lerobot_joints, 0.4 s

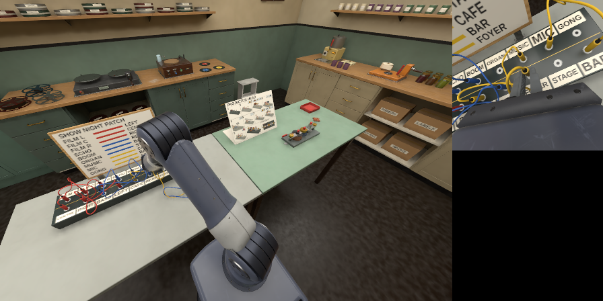R joints -20 53 81 -61 21 83, 665 140 106, 63 -11 -77, -18 -98 0, 12. Torso joints 584. Base. Head -31 45. Camera 11 112 762, 60 -37 -71, -52 -85 0
{"j1.pos": -19.5, "j2.pos": 52.5, "j3.pos": 81.3, "j4.pos": -61.3, "j5.pos": 21.2, "j6.pos": 83.4, "grip.pos": 11, "t1.pos": 583.6, "forward.pos": 0.0, "left.pos": 0.0, "turn_left.pos": 0.0, "pan.pos": -31.4, "tilt.pos": 45.1}

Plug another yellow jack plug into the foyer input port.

{"j1.pos": -19.6, "j2.pos": 53.3, "j3.pos": 81.5, "j4.pos": -63.7, "j5.pos": 20.5, "j6.pos": 86.3, "grip.pos": 0, "t1.pos": 583.6, "forward.pos": 0.0, "left.pos": 0.1, "turn_left.pos": 0.0, "pan.pos": -31.4, "tilt.pos": 45.1}
